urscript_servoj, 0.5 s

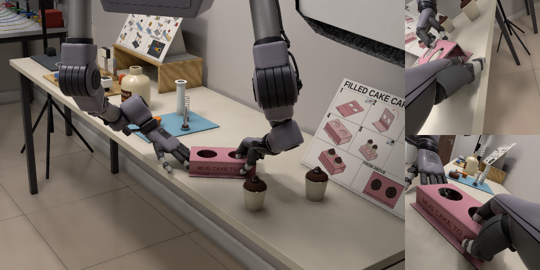R joints -41 16 106 77 -38 -68, 175 -200 28, 6 35 -93, 81 52 25, 9, tips 17 32 124, 22 63 124, 5 50 122, -12 43 56, -28 40 51. L joints -21 -3 77 -140 69 61, 180 39 -22, 0 -6 -100, 14 99 -6, 50, tips 69 -87 86, 31 -147 93, 5 -158 96, -21 -149 93, -45 -123 84. Torso joints 597. Base. Camera -1363 -462 759, 90 23 -38, 26 -97 3
servoj([-0.7213, 0.2870, 1.8505, 1.3379, -0.6627, -1.1781]) # right
rq_move(230) # right
set_thumb([0.017, 0.032, 0.124]) # right
set_index([0.022, 0.063, 0.124]) # right
set_middle([0.005, 0.050, 0.122]) # right
set_ring([-0.012, 0.043, 0.056]) # right
set_little([-0.028, 0.040, 0.051]) # right
servoj([-0.3630, -0.0591, 1.3430, -2.4460, 1.1976, 1.0705]) # left
rq_move(122) # left
set_thumb([0.069, -0.087, 0.086]) # left
set_index([0.031, -0.147, 0.093]) # left
set_middle([0.005, -0.158, 0.096]) # left
set_ring([-0.021, -0.149, 0.093]) # left
set_little([-0.045, -0.123, 0.084]) # left
set_torso([0.597])
set_base([0.000, 0.000, 0.0000])

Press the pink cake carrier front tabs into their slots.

servoj([-0.7203, 0.2920, 1.8564, 1.3440, -0.6677, -1.1659]) # right
rq_move(255) # right
set_thumb([0.017, 0.046, 0.120]) # right
set_index([0.022, 0.059, 0.123]) # right
set_middle([0.005, 0.048, 0.121]) # right
set_little([-0.027, 0.039, 0.052]) # right
servoj([-0.3677, -0.0795, 1.3548, -2.5556, 1.1734, 1.1145]) # left
rq_move(162) # left
set_thumb([0.069, -0.087, 0.087]) # left
set_index([0.031, -0.146, 0.092]) # left
set_middle([0.005, -0.131, 0.121]) # left
set_little([-0.045, -0.125, 0.081]) # left
set_base([0.000, 0.000, -0.0001])
